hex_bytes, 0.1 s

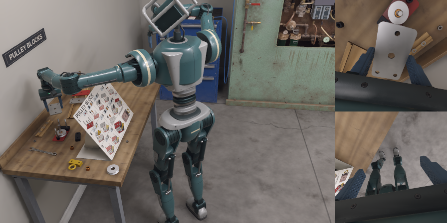R -80 692 1802, 0 100 0, 82 0 58, 110. L -663 895 1409, 0 100 0, -92 0 -39, 64. Base. Camera 1042, -2 56 83, 100 4 0

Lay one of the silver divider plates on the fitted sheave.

8008008008008008000008B886A83E80180096D812800800800
